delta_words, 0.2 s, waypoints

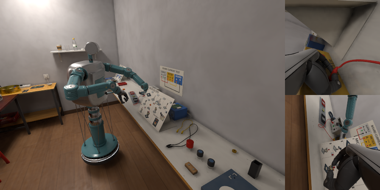R -166 495 1105, 30 94 -15, 46 0 89, 8, tips 17 30 107, 18 63 108, 6 44 74. L 101 662 1451, 32 93 15, -42 0 91, 0, tips 20 -34 106, 19 -54 109, 7 -44 63. Base. Camera 698, -1 36 93, 100 4 0

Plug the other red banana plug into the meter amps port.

R right 0 close 1t500500499i500500500m500500499 L left 4 near 1 tipaway 0 close 1t500483490i505518487m500500500 B500500500
